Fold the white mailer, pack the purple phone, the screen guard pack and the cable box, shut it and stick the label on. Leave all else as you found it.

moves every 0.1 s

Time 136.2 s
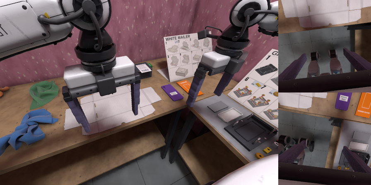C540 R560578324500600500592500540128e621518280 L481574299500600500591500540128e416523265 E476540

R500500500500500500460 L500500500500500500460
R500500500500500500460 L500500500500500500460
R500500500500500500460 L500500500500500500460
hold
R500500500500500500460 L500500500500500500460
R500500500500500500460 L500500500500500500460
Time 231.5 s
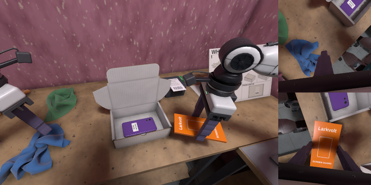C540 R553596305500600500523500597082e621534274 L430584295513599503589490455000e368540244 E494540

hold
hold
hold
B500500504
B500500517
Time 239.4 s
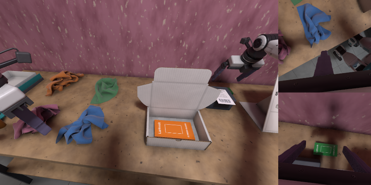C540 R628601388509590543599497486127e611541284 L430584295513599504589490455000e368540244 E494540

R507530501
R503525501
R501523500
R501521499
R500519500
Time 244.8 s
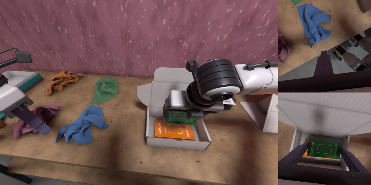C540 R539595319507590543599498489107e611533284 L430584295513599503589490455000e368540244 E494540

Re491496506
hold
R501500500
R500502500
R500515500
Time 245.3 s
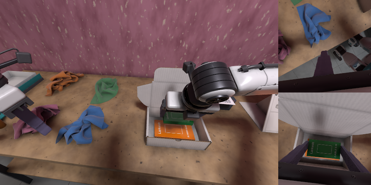C540 R538596319506590544599498489107e609532286 L430585295513599503589490455000e368540244 E494540

R501529500
R501534499
R500531499
R500524499
R500516500
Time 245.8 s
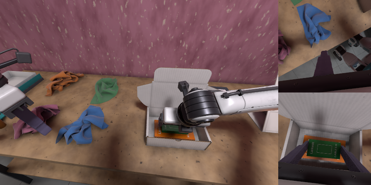C540 R538612319506590543599498489107e608541287 L429585295513599503589490455000e368540244 E494540

R500509500e498501501
R500504500500500500515
R500501500
hold
hold
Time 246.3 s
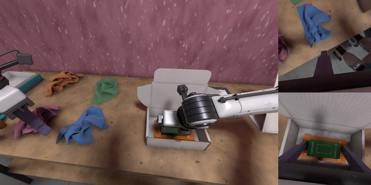C540 R538615319506590543599498489122e608542287 L430585295513599503589490455000e368540244 E494540

hold
hold
R500477500
R501455501499500502494 L503500502500499500500
R505448502496499506500 L518498514499495500500
R509449504493497510500 L535497527498491499500
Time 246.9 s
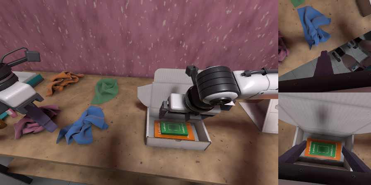C540 R540596319500592540599504490120e612536283 L435585300514599503591489460000e370540248 E494540

R510450506492496513500 L544497533497489499500
R510450506492497514494 L544496534497488499500
R509449506492497514500 L543496534498488499500
R510449505492496513494e511493483 L544496534498488499500
R510449505492496513500e506491488 L544497533498488498500e539493534
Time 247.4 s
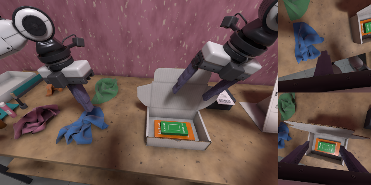C540 R545568322474593525596528495104e623530269 L459582318515599500597486482000e389537273 E494540

R509450506493497513494 L543496534498489498500e540491529
R507454511493497512500 L543496534498489499500
R504462518493497511494 L544497534498488499500
R497476531494498510500 L543497535498488499500
R491489539495498508494 L540497532499489499500
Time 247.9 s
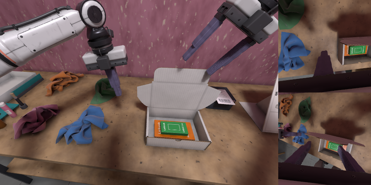C540 R546548333453587512588548495086e620527273 L483580336516599497599484504000e415533287 E494540

R492498527 L525498520500493499500
R497501510500500501494
hold
R500500500501501500494
R500501501
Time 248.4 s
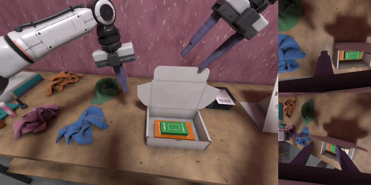C540 R545547338450586511586550495074e616526277 L487580339517599498598483508000e423532289 E494540

R500501501500500499494
hold
R500500500500500500494
hold
R500500500500500500494
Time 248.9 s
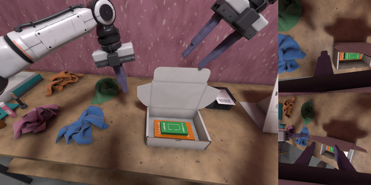C540 R545547338451586511587550495056e616526277 L487580339517598499598483508000e423532289 E494540

hold
R500501500500500500494
hold
R500500500500500500494
hold
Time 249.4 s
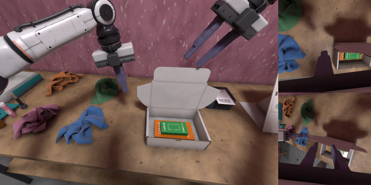C540 R545547338451587511587550495044e616526277 L487580339517598499598483508000e423532289 E494540

R500500500500500500494
R500500500
R500500500500500500494
hold
R500500500500500500494
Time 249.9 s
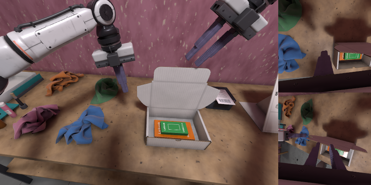C540 R545547338451587511587550495026e616526277 L487580339517598499598483508000e423532289 E494540

hold
R500500500500500500494
hold
R500500500500500500494
hold
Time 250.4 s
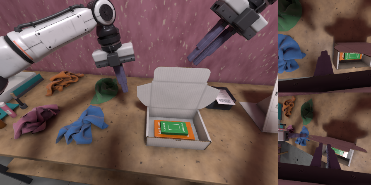C540 R545547338451587511587550495014e616526277 L487580339517598499598483508000e423532289 E494540

R500500500500500500495
hold
R500500500500500500497
hold
R500501501500500500495
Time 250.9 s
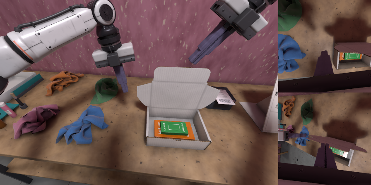C540 R545547338451587511587550495000e616526277 L487580339517598499598483508000e423532289 E494540

R500504503
R500507505
R500508507
R499508504
R499507497
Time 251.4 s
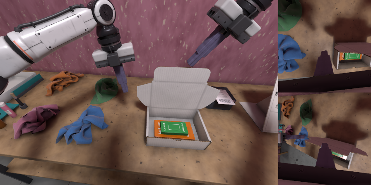C540 R545551340451587511587550496000e616528278 L487580339517598499598483508000e423532289 E494540

R500506492
R500504490501500500500
R500505488502500500500
R499505487503500499500
R499506485504499499500e511500486
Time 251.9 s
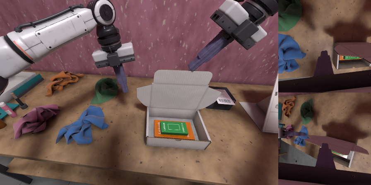C540 R544552334451586515587550498000e620529274 L487580339517598499598483508000e423533290 E494540

R499508484505499499500e512503485
R499511482504500499500e512506485
R499515481e511505485
R499521480498500499500e508507489
R499526481492499499500e504509496
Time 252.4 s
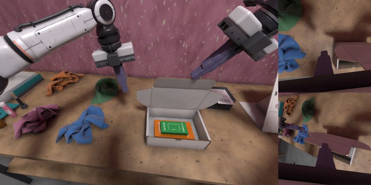C540 R543555323450585519586551500000e626531266 L487580339517598499598483508000e423533290 E494540

R499532483486499499500e500508502
R500536488482500499500e497506506
R500532492482500500500
R500531497486500500500
R501531503491500500500
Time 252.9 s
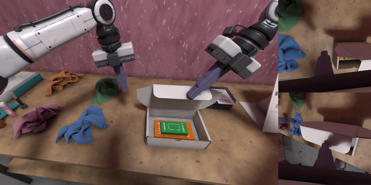C540 R543571318449586494586550486000e625535268 L487580339517598499598483508000e423532289 E494540

R501529511
R501515511500500499500
R501487500504500499500
R502464492507500499500
R507456494510501498500
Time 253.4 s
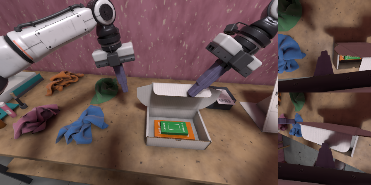C540 R544568319450586497586550488000e625535268 L487580339517598499598483508000e423532289 E494540

R518463500510501496500
R535479503505502494500e506491488
R549492504500503493500
R555496504498504492500
R555496504497504492500
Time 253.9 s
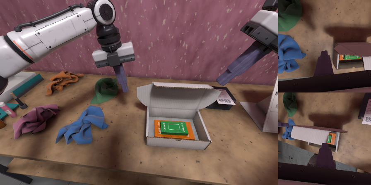C540 R564557320460591506590541487000e628532262 L487580339517598499598483508000e423532289 E494540

R555496503497504492500
R552500504497504492500
R544508506498503491500
R533519510498503492500
R519533513498503493500e500503501
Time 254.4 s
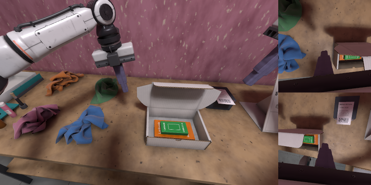C540 R590562323474597504594526479000e630533259 L487580339517598499598483508000e423532289 E494540

R509543516498503493500e499504503
R503548517498503493500
R501542515498503494500
R500523508
hold
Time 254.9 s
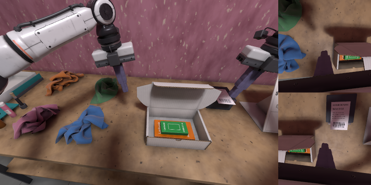C541 R591580330483599501595517474000e628535262 L487580339517598499598483508000e423532289 E494540

hold
hold
hold
R493500503 L508500502
R486500505 L515500503
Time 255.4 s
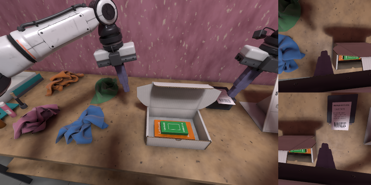C540 R590580330483599502595517474000e628535263 L488580339517598498598483508000e425532290 E494540

R483500506 L518500504500499500500
R483500506 L517500503
R486500502 L513500499
R491500497 L508500496e502497500
R495500492 L504500492e494497498
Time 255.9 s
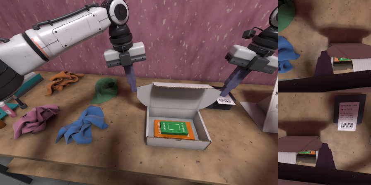C540 R582580331484599501595516474000e626535266 L496580339517599499598483509000e431531290 E494540

R496500489 L502500489
R495500486 L503500485
R493500485 L505500483
R491500484 L508500482
R488500483 L511500481
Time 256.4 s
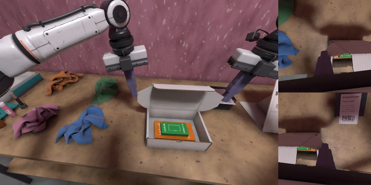C540 R580580324484599502595516474000e628536262 L497580331516599499598484509000e427531290 E494540

R484500483 L514500480
R481500483 L516500480
R477500486 L521500482
R475500490500500501500 L524500485
R474500495e494495510 L525500491
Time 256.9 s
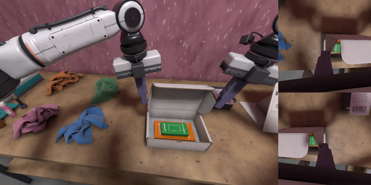C540 R569580317484599502595516474000e629536262 L507580322517599499598483509000e429532290 E494540

R480500499e494493509 L520500497
R506500503e501500498 L495500504
R532500506e509506485 L469500510
R537499510500502501500e508505486 L464500516499498499500
R529499513499505501500e504500492 L473499518498495498500
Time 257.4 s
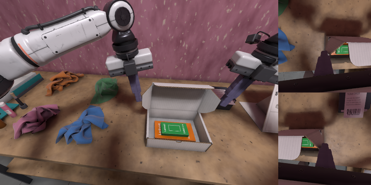C540 R577580320482598502594518472000e630536260 L499580327518598498598482511000e426532290 E494540

R516498514497511502500e500499500 L487498516497489498500
R504496513497516503500 L498497513497484498500
R498497511497517503500 L504496511496483497500
R498497511497516503500 L504496511496484497500
R498496512497516504500 L504497511496484497500
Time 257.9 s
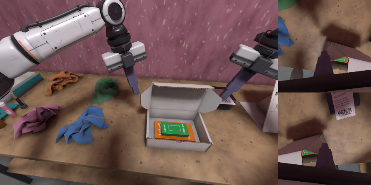C540 R579578326477597502581520446000e629535262 L498578333524597497590479540000e426533290 E494540

R498497511497515504500 L503497510497485497500
R499498506498510502500 L502498506498490498500
hold
hold
R500500500
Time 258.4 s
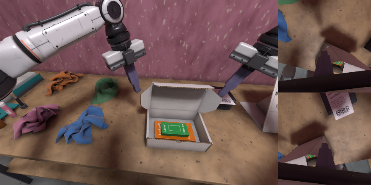C540 R579578329474597502574521436000e628535263 L499577336526596497584478551000e427533290 E494540

R498500500 L501500501
R490500502 L512500502501501501500
R481500502 L522499501e520493502
R481500499 L522500497
R484500494500501500500 L516500492
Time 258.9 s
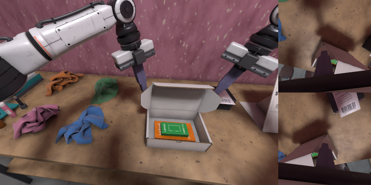C540 R572578329475597502574521436000e626535266 L507577335525597498584479550000e433531291 E494540

R487500493 L512501490
R488501492 L511501490
R491502490 L508503488
R494504486 L504504486
R495507482 L501507482
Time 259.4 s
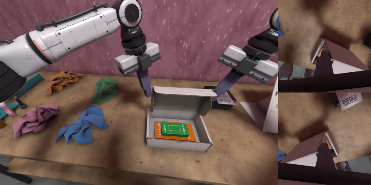C540 R568579323475597503573521435000e627535264 L510579329525597498584479550000e432532291 E494540

R495511479 L501511479
R496515478 L500515477499501499500
R497519477 L500518477
R497522479 L500522479
R497524481 L500524481e488509498
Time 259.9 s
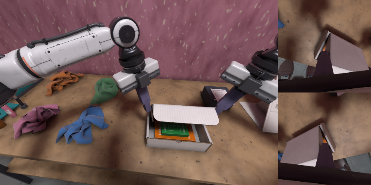C540 R567587312475597503573521435000e632538256 L509587317525597498585479549000e425537290 E494540

R497525484e506504485 L500525483e489510498
R498525487 L500525486
R498525489 L500525489
R501524491 L498524492
R510513494 L489513496
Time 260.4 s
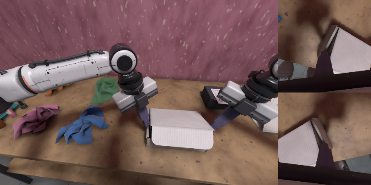C540 R567600305475597503573521435000e634541249 L507599311525597498585479549000e420543289 E494540

R520501498500498501500 L480501498500501499500
R520489505502495502500 L481487493501504498500
R514480513504491502500 L487476486503508497500
R508471520506487503500 L493466480504512496500
R503466525506485504500 L497459476505514494500e483484492
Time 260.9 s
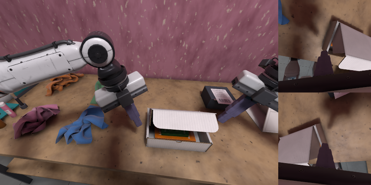C540 R575590311470595505581529449000e635541245 L500588304531595499589471536000e409541285 E494540

R500465526507484504500 L501458475505515494500
R496467524507484504500 L507461477504515494500
R485476519506486504500 L522472485504514495500
R472485514506488503500 L537482493504512495500
R464492511505490503500 L548489499504512495500
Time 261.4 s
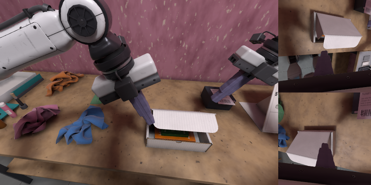C540 R566577322462592507589539476000e631538256 L511572296541591498591460509000e412535286 E494540

R460495509505490503500 L554492502504512495500
R459496508505490503500e488494521 L556494504504511495500
R461495507504491503500 L551495503504510495500e539497507
R476496504503494502500 L531496502503506496500
R492499501 L511498501501502498500
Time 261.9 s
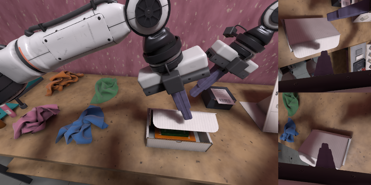C541 R549574325457590506590543493000e625535267 L534569297546589496588454491000e432533291 E494540

R499500500
hold
hold
hold
R499506490502500500500 L499507498501500500500
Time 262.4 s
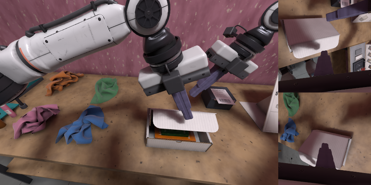C540 R549574325457590507590544493000e625535267 L535569297547588496588453491000e432533291 E494540

R498512480504500500500 L499514497
R499514476505501500500 L499517496501500500500
R499513478505501500500 L499517496502500500500
R499509485503500500500 L499520497503500500500
R499505492 L500523499505500499500
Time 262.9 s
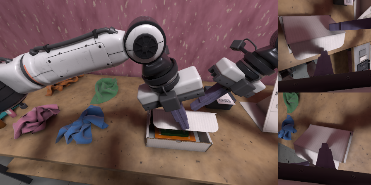C540 R548580315457589515590544495000e631538257 L534579295547588500588453489000e430538291 E494540

R499505496501500499500 L500524501507500499500
R499506495 L500523503509500499500
R500506494502500500500 L500521506511500500500
R500506494 L500520508511500500500
R500508494502500500500 L501519509510500499500
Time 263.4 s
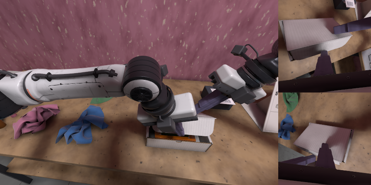C540 R547583312458589517590544497000e632539254 L534591297549586516587454480000e427542291 E494540

R500510493502500499500 L501519509507500499500
R500513491502500500500 L500519505e499507499
R499514491e504502490 L500519500e499505500
R499514492 L500517496e499505500
R499513493500499499500 L498513494e500506500
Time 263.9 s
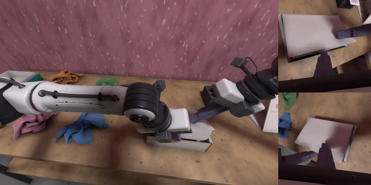C540 R547590308458588520590544498000e634540249 L534600298549585519586455478000e426546290 E494540

R500511495e501501496 L496502487497500503500e502499500
R500513495 L491494481493499505500
R500519495 L481483486491499506500
R500525495 L470477495490499506500
R500524498 L469478503491500506500
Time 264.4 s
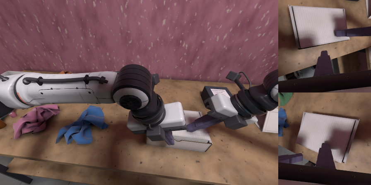C540 R547599306458588520590543499000e635542247 L526595292542590510590460485000e423543290 E494540

R501521499 L472484506492500505500
R501513500 L476489510493500504500
R501503500 L478493513494500503500
R500489500 L479495516496500503500
R500475500 L478495518497500502500
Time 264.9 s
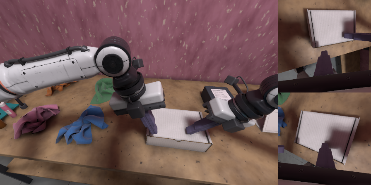C541 R547601305458589520590543499000e635543246 L512589299535594498593465489000e416541288 E494540

R500467500 L479494519498500501500
R500469500 L480495518499499501500
R500482500 L488497511
R500494500 L496499504500500501500
hold
